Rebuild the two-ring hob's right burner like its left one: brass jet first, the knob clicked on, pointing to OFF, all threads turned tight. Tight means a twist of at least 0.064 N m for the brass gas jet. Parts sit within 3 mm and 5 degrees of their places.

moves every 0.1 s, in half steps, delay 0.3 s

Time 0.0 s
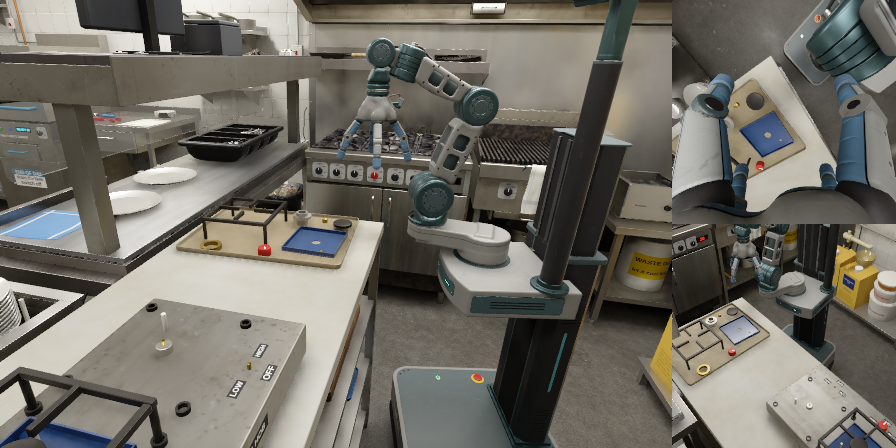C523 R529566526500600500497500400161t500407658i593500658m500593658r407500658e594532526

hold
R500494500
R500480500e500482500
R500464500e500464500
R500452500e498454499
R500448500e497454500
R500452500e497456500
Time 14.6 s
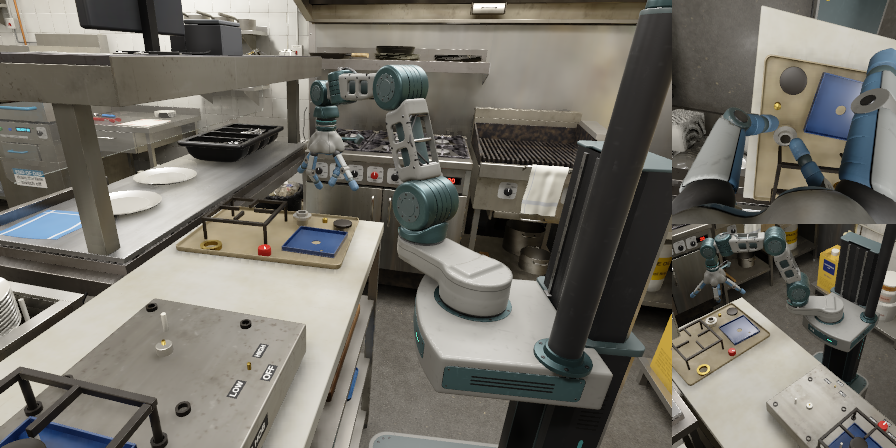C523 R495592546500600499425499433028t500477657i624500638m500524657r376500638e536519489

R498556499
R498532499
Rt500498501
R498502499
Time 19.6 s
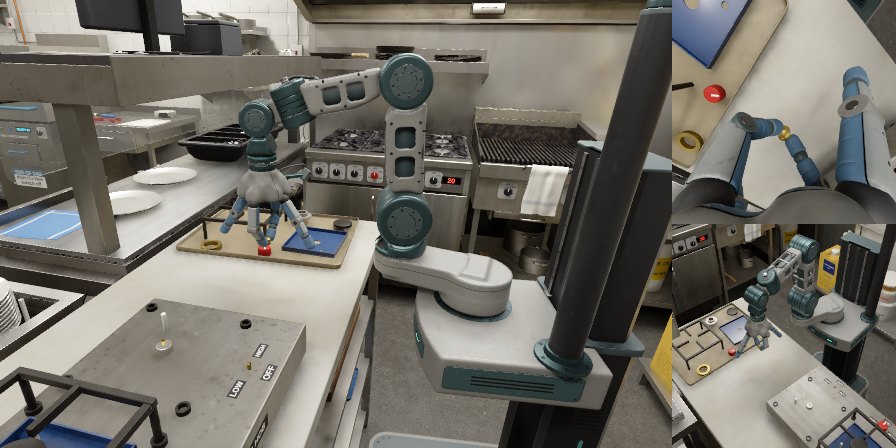C523 R462597453500600500467500405012t500485656i603500654m500516657r392500651e532513450

R465490397500482500500i499500500
R465490397497484500500i497500501
R463490396497484500500
R463492396500482500500i496500502
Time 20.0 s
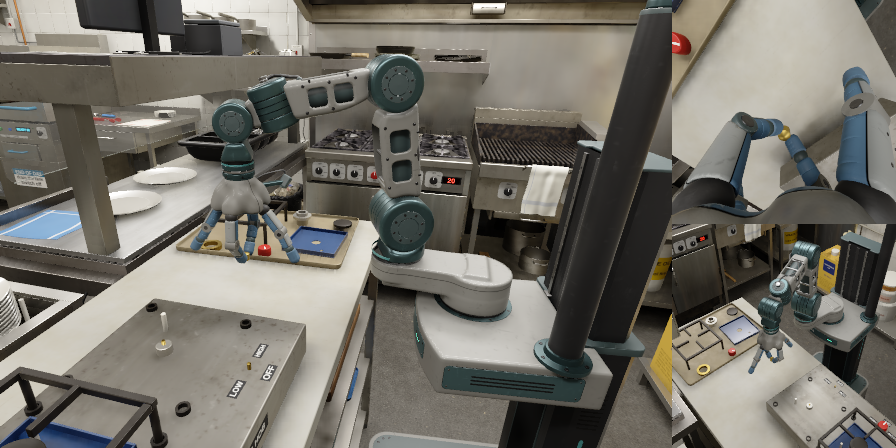C523 R454595431500600501480501402012t500485656i603500654m500516657r391500651e525514442

R464492394500482500500i496500502
R464490394499482502500
R464490399499482502500
R465492400499484502500
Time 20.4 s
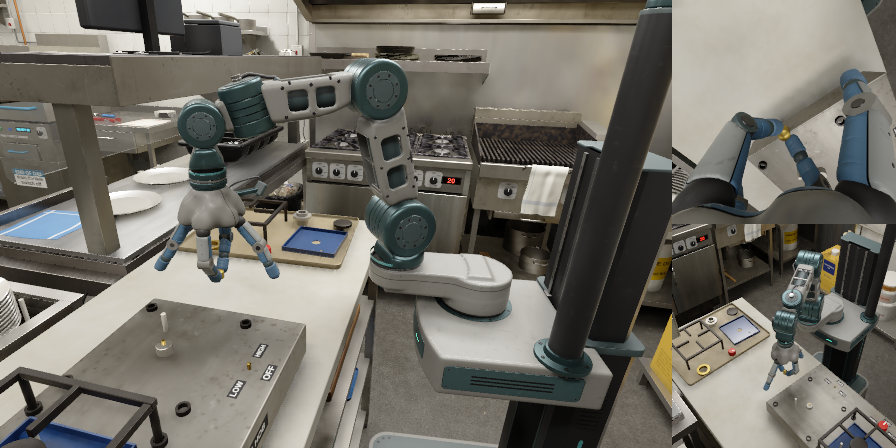C523 R447593409501600501493501400012t500485656i600500655m500516657r391500651e515516432

R467496404499484502500
R469498415499486502500
R478506438500490500500
R485514458500494500500
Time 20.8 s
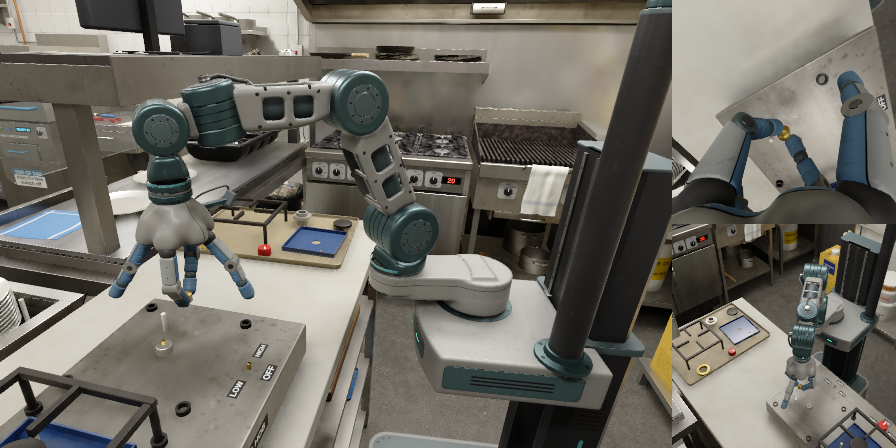C523 R439591388500600500505500400012t500485656i598500656m500516657r391500651e506520419

R493510478499496502500
R497504493
hold
hold
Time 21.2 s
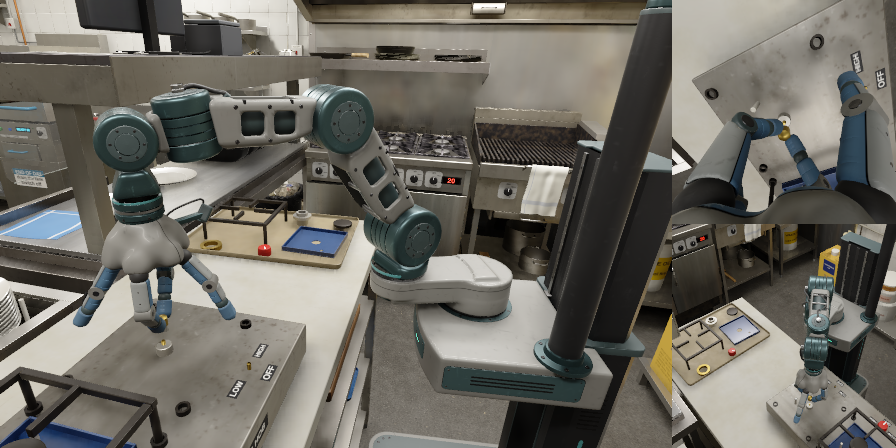C523 R435593375501600501512501401012t500485656i598500656m500516657r391500651e499525409

hold
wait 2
R499512502
R500526503
R500530503
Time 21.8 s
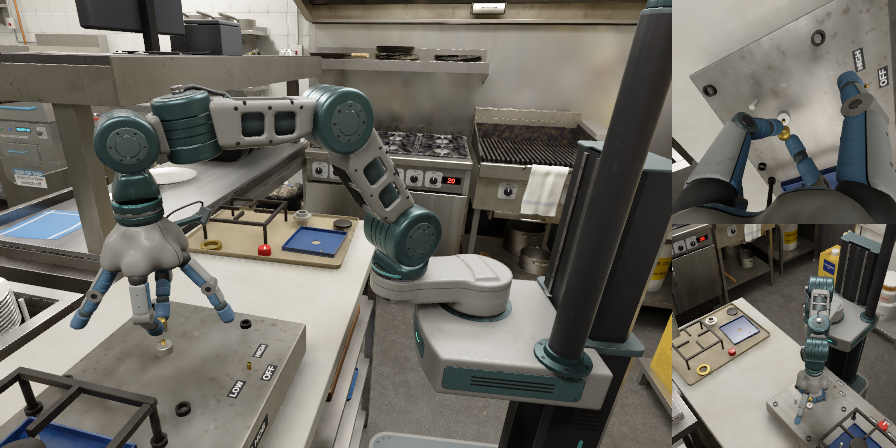C523 R435593375500600500512500401012t500485656i598500656m500516657r391500651e499525409

R500526500
R500520500
R500514500
R499506502
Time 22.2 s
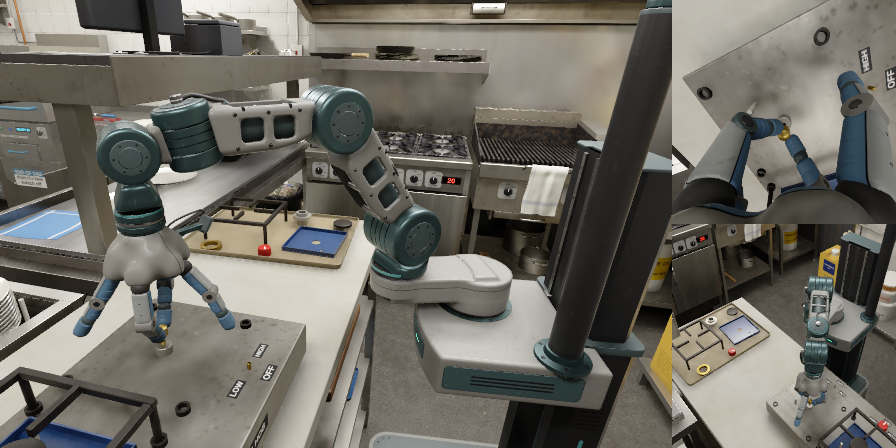C523 R435597375500600500512500401012t500485656i598500656m500516657r391500651e499525409

R500502500
hold
hold
hold
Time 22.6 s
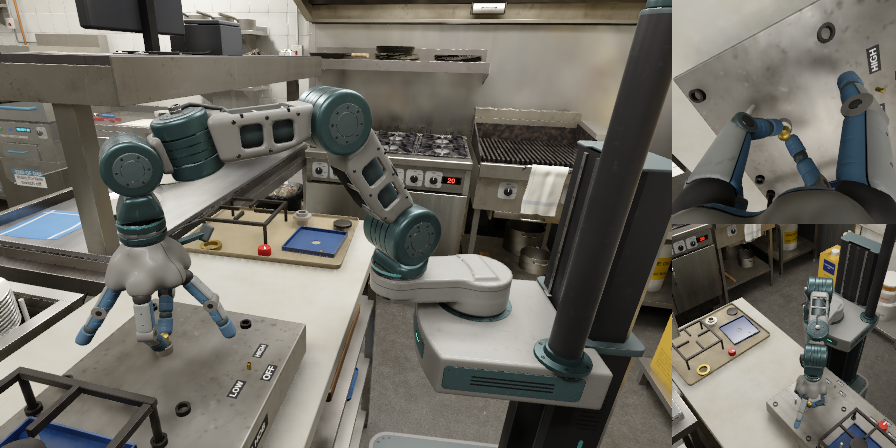C523 R435600375500600500512500401012t500485657i598500656m500516657r391500651e498526409

R500502500500526500500
R500502500500556500500
R500500500500584500500
R500500500500600500500
R500502500500608500500
R500502500500608500500
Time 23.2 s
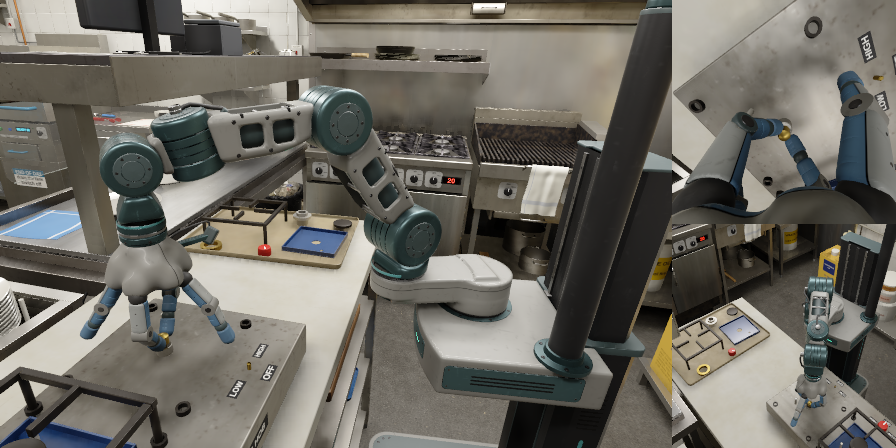C523 R435601375500600500493500400012t500485657i598500656m500516657r391500651e498526409

R500500500500608500500
R500500500500610500500
R500500500500610500500
R500500500500610500500
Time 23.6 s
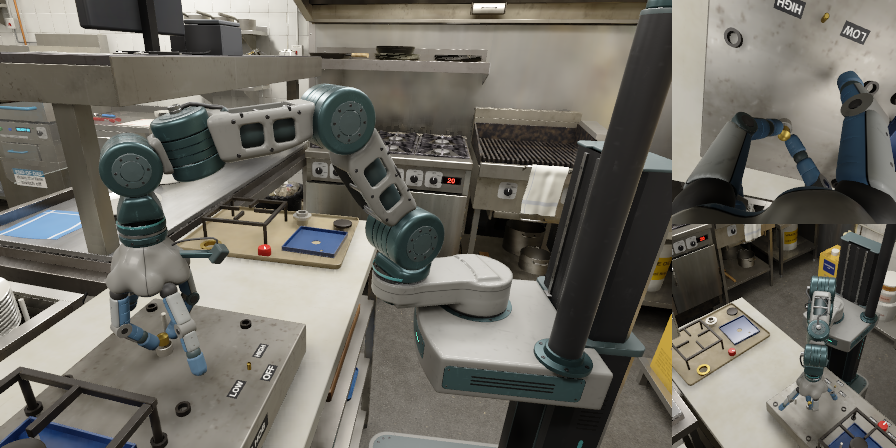C523 R435601375500600500427500432011t500485657i598500656m500516657r391500651e499525407

R500500500500610500500
R500500500500608500500
R500500500500608500500
R500500500500608500500
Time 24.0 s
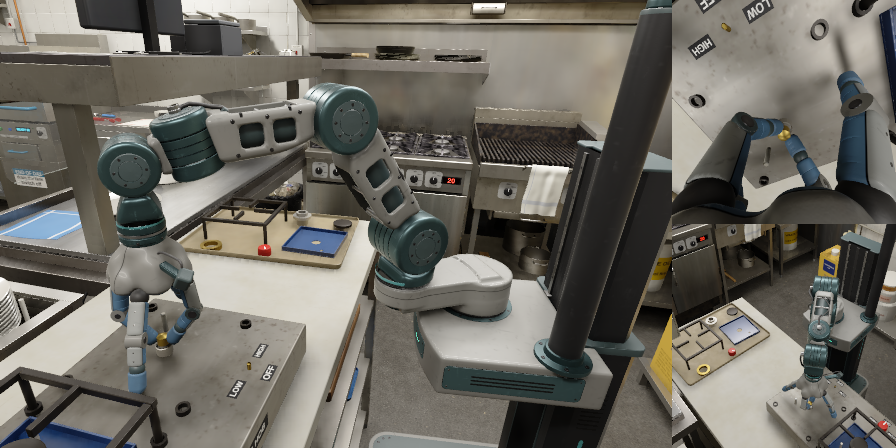C523 R435601375500600500400500504012t500485657i598500656m500516657r391500651e500524404

R500500500500610500500
R500500500500610500500
R500500500502610501500
R500500500502608501500
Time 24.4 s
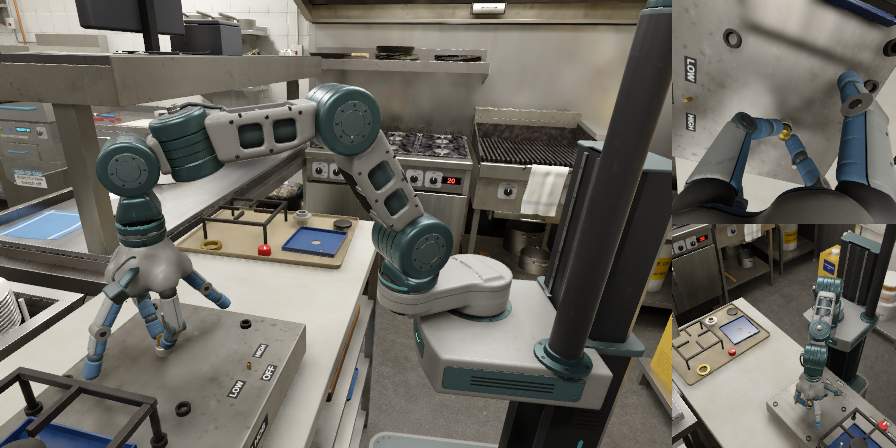C523 R435601375500600500433500574012t500485657i598500656m500516657r391500651e501524402

R500500500500608500500
R500500500499606502500
R500500500500592500500
R500500500500572500500
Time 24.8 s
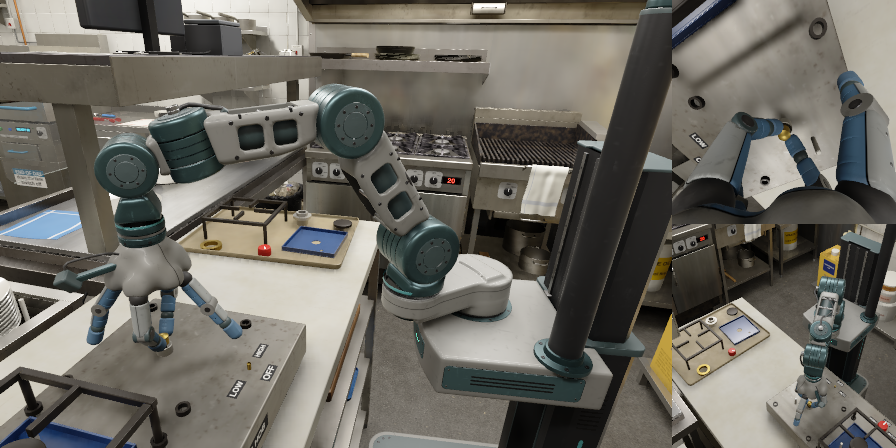C523 R435601375500600500506500600012t500485657i598500656m500516657r391500651e502524399

R500500500500540500500
R500500500502514501500
hold
R500500500500500500500
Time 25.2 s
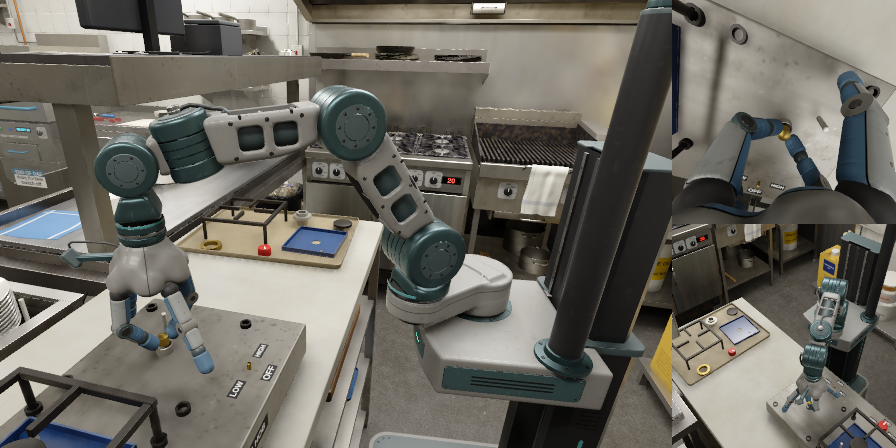C523 R435601375500600500566500575012t500485657i598500656m500516657r391500651e503525398

hold
hold
hold
Rt500505498m500487493
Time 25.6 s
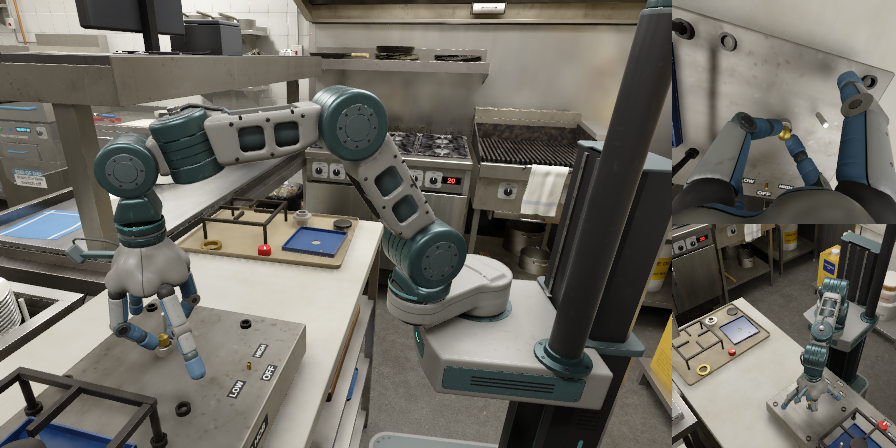C523 R435601375500600500571500571012t500485657i598500656m500516657r391500651e503525397

Rt500486505i499500501m500508504r504500502
Rt500462509i497500501m500536509r509500505
Rt500430503m500569504r512500506
Ri497500501m500561501r512500505
Rm500541496r508500503
Rt500482494m500525493
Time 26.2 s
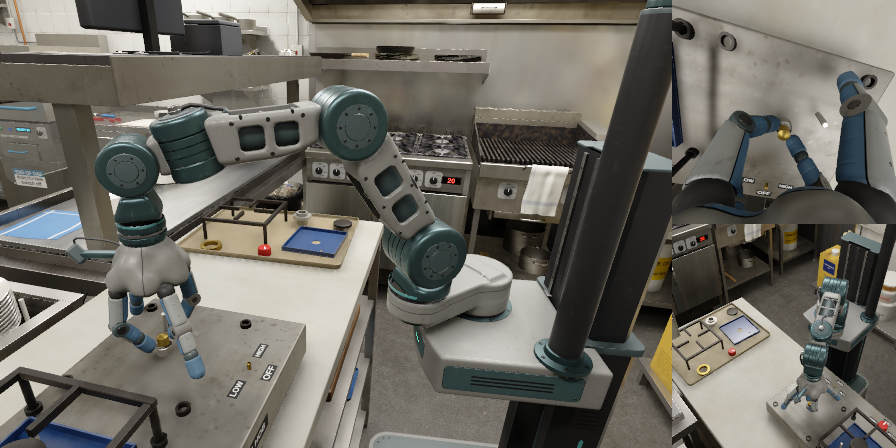C523 R435601375500600500571500571019t500480659i597500656m500518658r393500652e503525397

Rm500515495
hold
Rt500509499i488500500m500492498r512500500
R500498500m500490499
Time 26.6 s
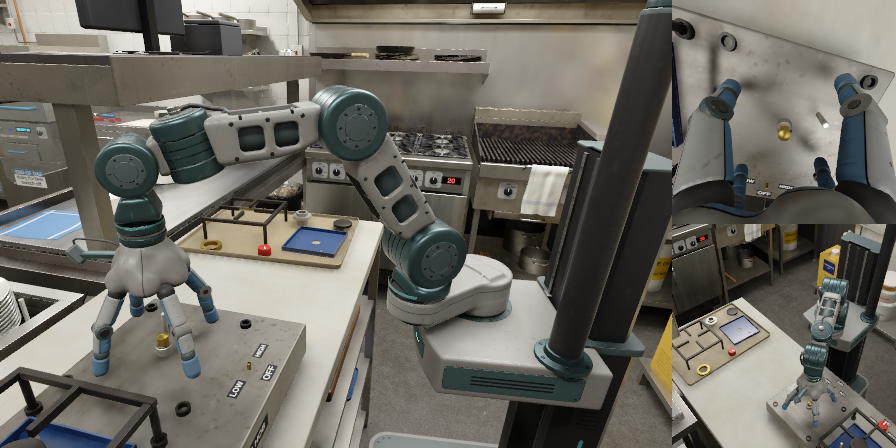C523 R435601375500600500571500571152t500413660i594500657m500583661r406500657e503525397

R500490500t500511500i489500500m500490500r511500500
R500476500t500510499i490500499m500490499r510500499
R500468500t500511500i489500500m500489500r511500500
R502470501t500511500i489500500m500489500r511500500
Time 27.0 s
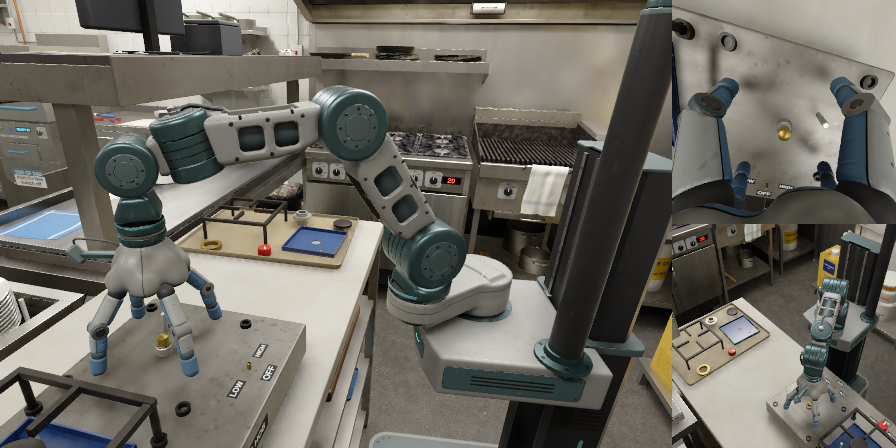C523 R435601375500600500571500571151t500416658i586500658m500585658r415500658e503525397

R502480501500488500500t500511500i488500500m500489500r511500500
R500492500500462500500t500511500i489500500m500489500r511500500
R500498500500434500500t500511500i489500500m500489500r511500500
R499500502500410500500t500511500i488500500m500489500r511500500
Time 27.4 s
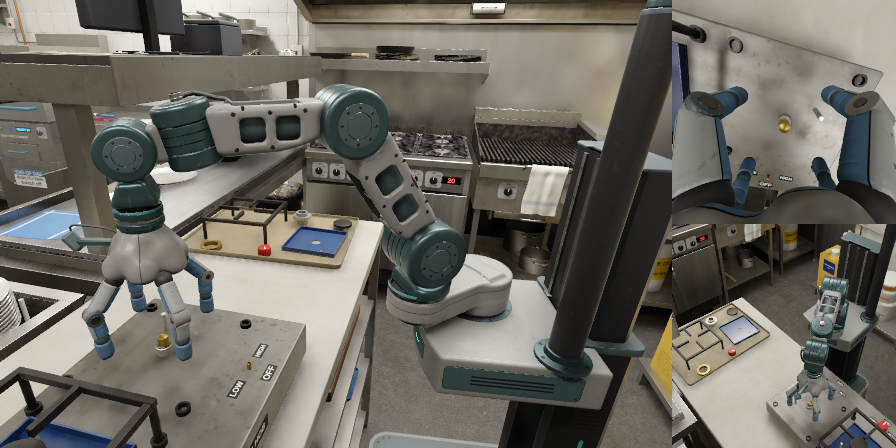C523 R435595375500600500571500571127t500428658i574500658m500573658r427500658e504524397

R499500502500396500500t500511500i488500500m500489500r511500500
R500500500501392498500t500512500i488500500m500489500r511500500
R500500500501392498500t500512500i488500500m500488500r512500500
R500500500500394500500t500513500i488500500m500488500r512500500
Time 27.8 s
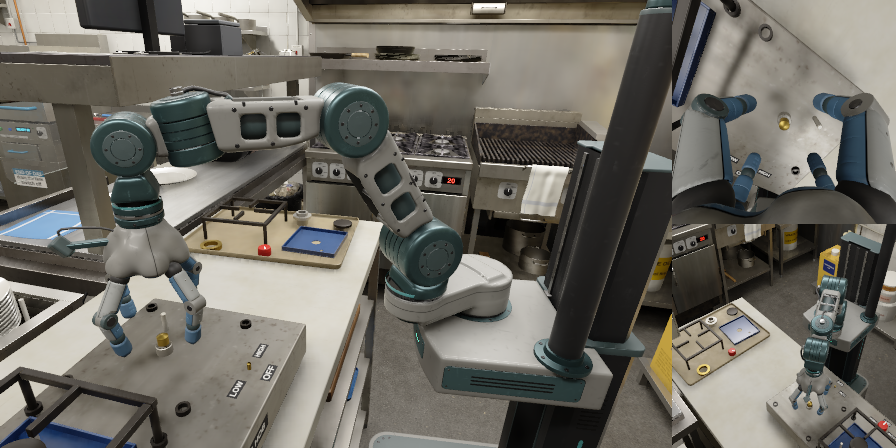C523 R435594375500600500535500594101t500441658i561500658m500561658r439500658e503524399

R502500501498394499500t500513500i488500500m500487500r513500500
R502500501498392499500t500513500i487500500m500487500r513500500
R500500500500392500500t500513500i487500500m500487500r513500500
R500500500500392500500t500513500i487500500m500487500r513500500
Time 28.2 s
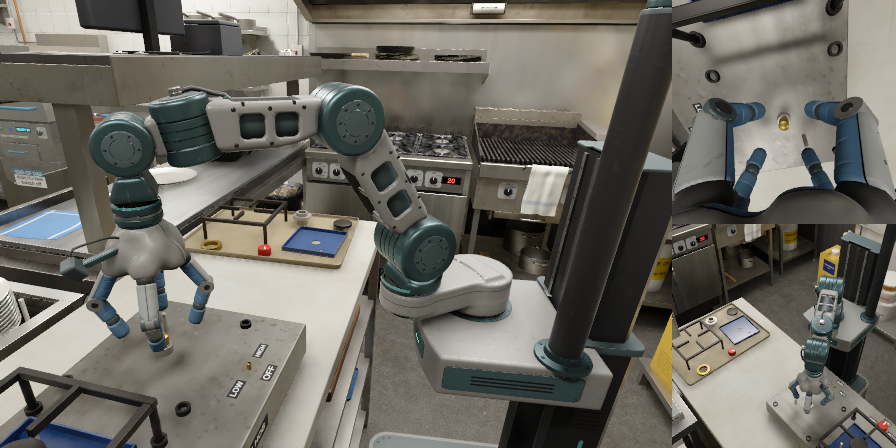C523 R435594375500600500459499591074t500456658i547500658m500548658r452500658e502524401

R500498500500392500500t500506500i487500500m500487500r513500500
R499500502500392500500t500503499i495500499m500495499r505500499
R500500500500392500500t500506498i494500498m500493498r507500498
R500500500500392500500t500503500i496500500m500495500r505500500
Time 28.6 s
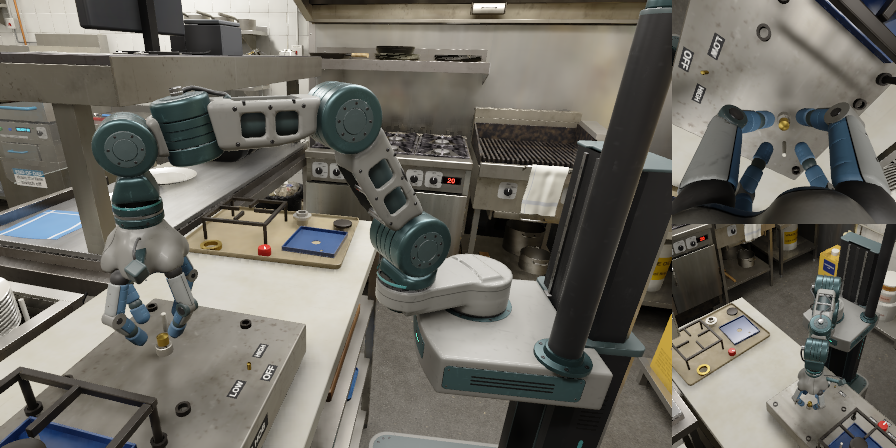C523 R435594375500600500406500535043t500472658i533500658m500534658r466500658e501524404

R500500500500394500500t500504499i493500498m500492498r508500498
R500500500501394498500t500507497i487500495m500487495r513500495
R500500500501392498500t500499500i499500500m500500501r500500501
R500500500500392500500m500503502r497500502
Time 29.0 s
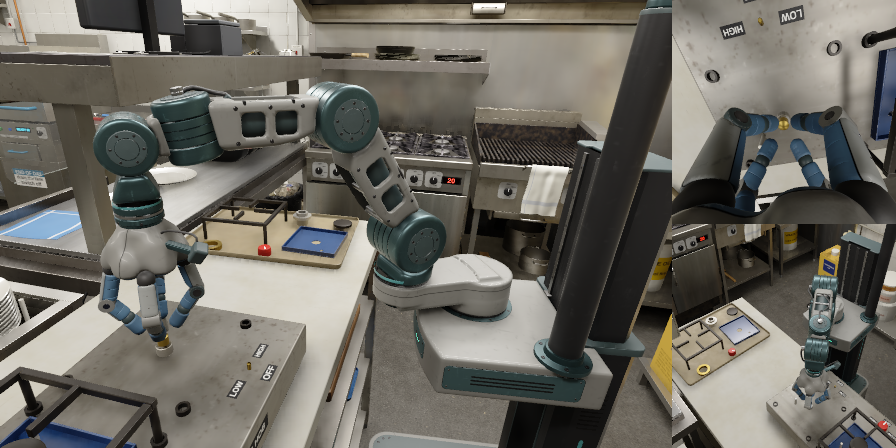C523 R435594375499600500409500459028t500478657i525500657m500525657r475500657e500524406

R499498502498392499500i506500503m500506503r494500503
R500498500500392500500
R500500500500392500500
R500500500500392500500
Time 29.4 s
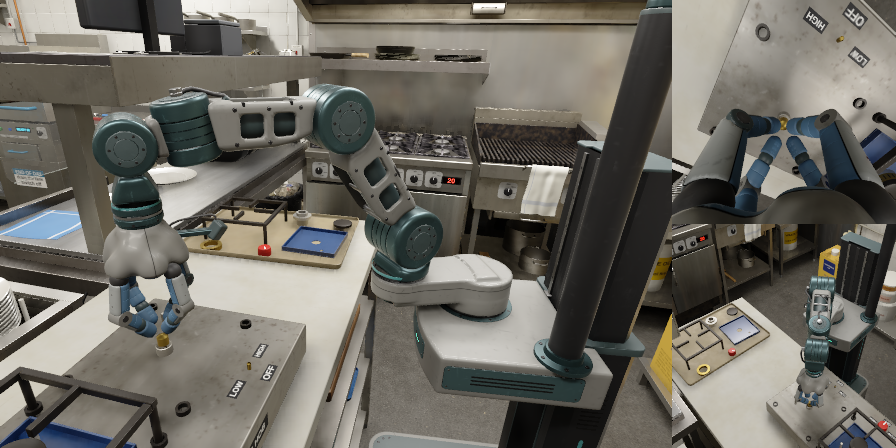C523 R435594375500600500464500407021t500479656i519500656m500520656r480500656e499525408

R499500502500392500500
R500500500500392500500
R503500500500392500500
R500500500500392500500
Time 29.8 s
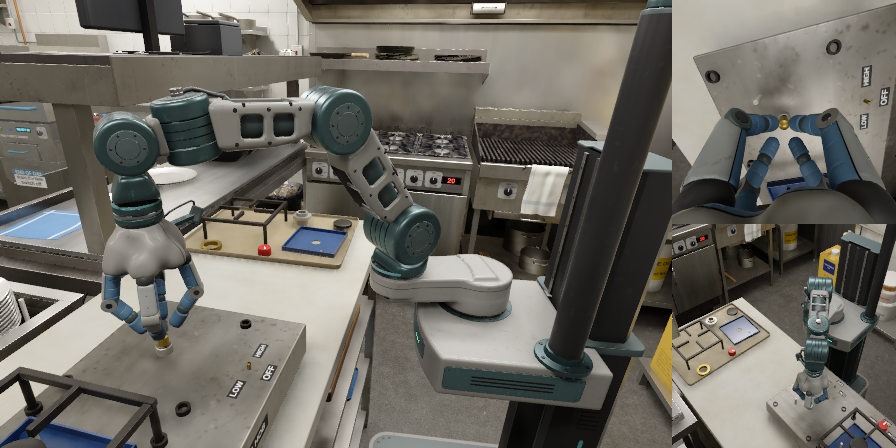C523 R435594375500600500540500408026t500478657i522500657m500522657r478500657e498526410

R500500500500402500500
R500500500500418500500
R500504500500444500500
R500510500
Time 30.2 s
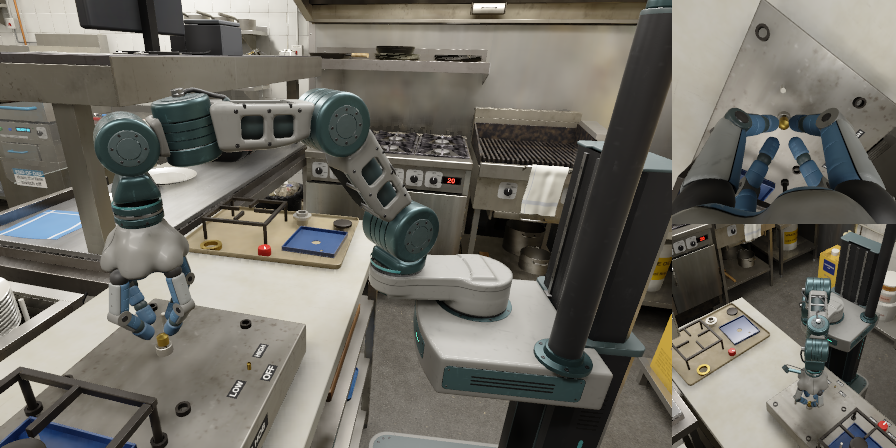C523 R435594375500600500589500454026t500478657i522500657m500522657r478500658e497527411

R499520502500494500500
R500528503
R502530501
R500524500
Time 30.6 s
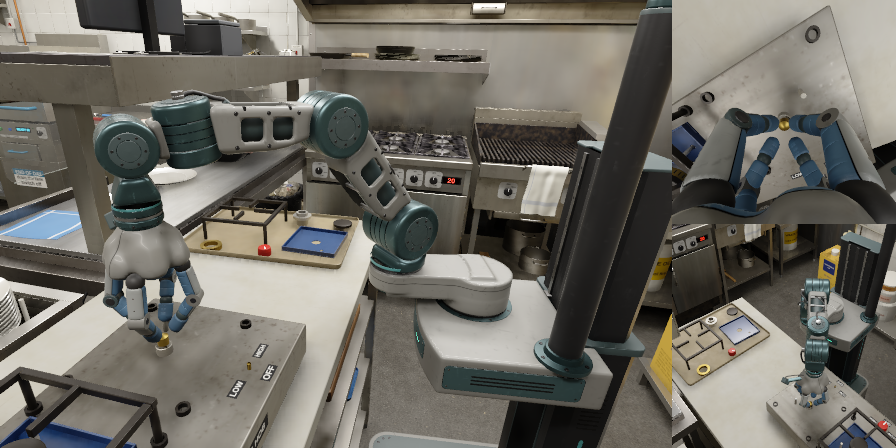C523 R435595375500600500600500505026t500478657i522500657m500522657r478500658e497528412

R501514498
R500506500
hold
hold
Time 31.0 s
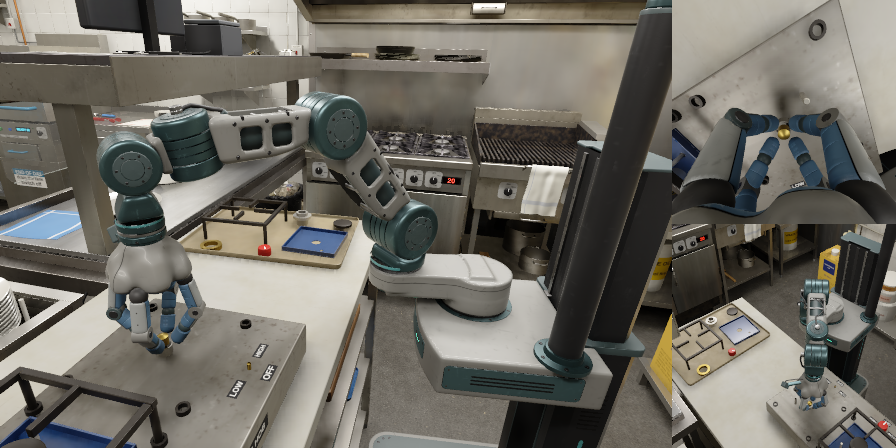C523 R435601375500600501600500505026t500478657i522500657m500522657r478500658e496528412

hold
R500498500500504500500t500504500i496500500m500495500r505500500
R500498500500508500500
R500500500500514500500t500504500i496500500m500495500r505500500
R500500500500520500500t500504500i496500500m500495500r505500500
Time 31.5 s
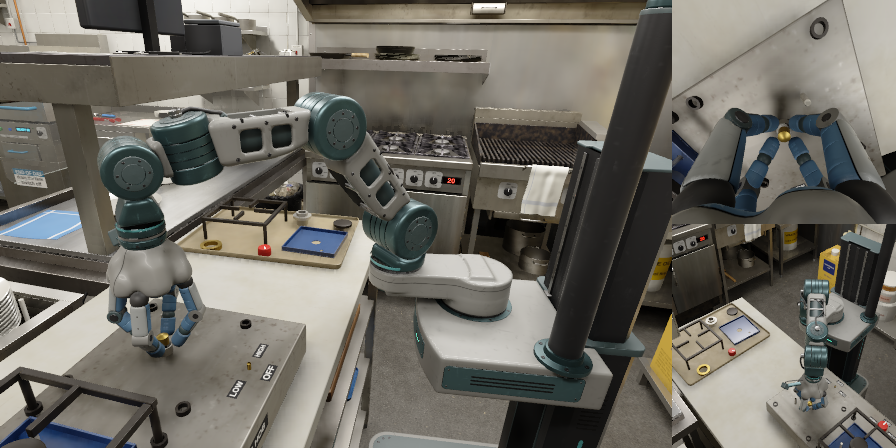C523 R435601375500600500600500505026t500478657i522500657m500522657r478500658e496528412

R500500500500538500500t500504500i496500500m500495500r505500500
R500500500500556500500t500504500i496500500m500499500r505500500
R500500500500580500500t500501500i499500500m500498499r502500499
R500500500500596500500t500505497i492500496m500490495r510500495
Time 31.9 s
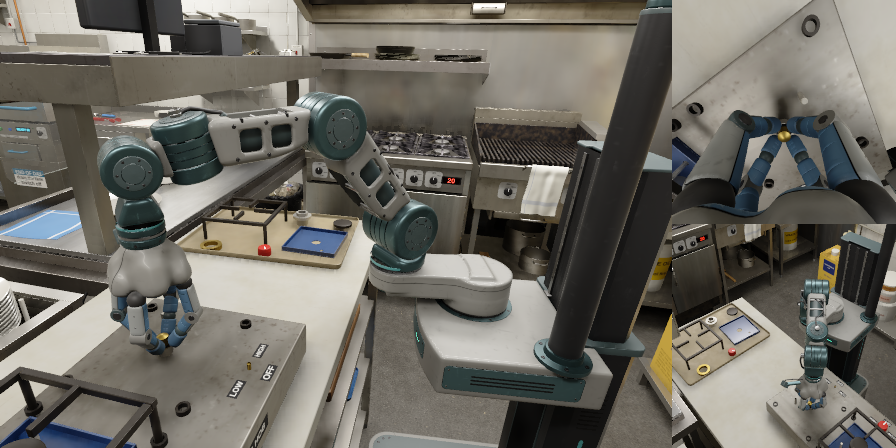C523 R435601375500600500600500495017t500482657i518500657m500517658r483500658e496528412

R500500500500606500500t500510494i484500491m500482490r517500490
R500500500500608500500t500513492i479500488m500477487r522500487
R500500500500608500500t500512493
R500498500500606500500i481500489m500479488
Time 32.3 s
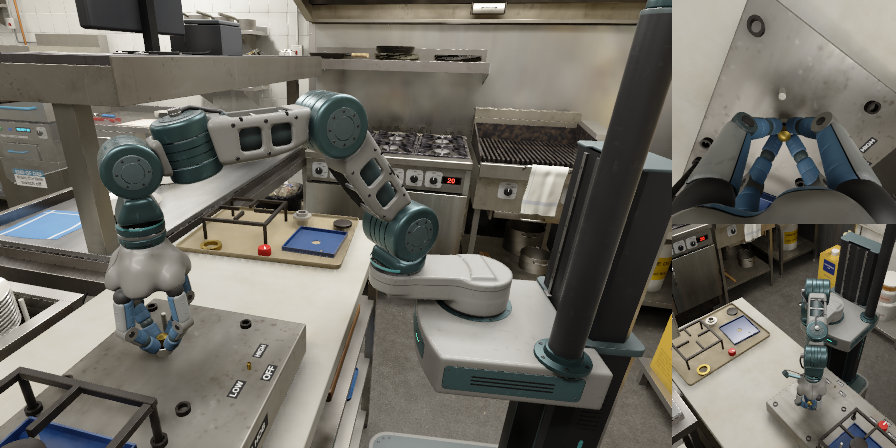C523 R435601375500600500583500445014t500484658i517500658m500516658r484500658e497527411

R500498500500606500500
R500498500502608501500m500480488e502498497
R500498500502608501500
R500498500500608500500
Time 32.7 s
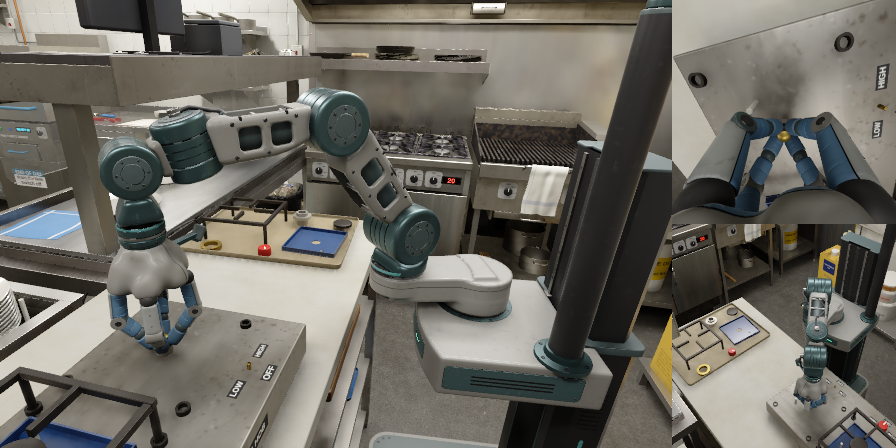C523 R435602375500600500521500402011t500485656i515500657m500515657r486500657e498526410

R500498500500608500500
R500498500500606500500
R500498500500606500500
R500498500500608500500
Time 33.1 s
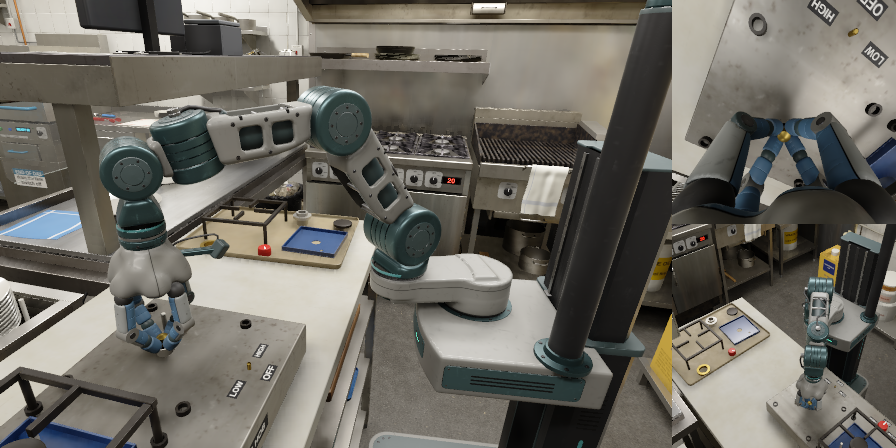C523 R435602375500600500446500416011t500485656i515500657m500515657r486500657e498526409

R500498500500608500500
R500496500500608500500
R500496500500606500500
R500498500500606500500
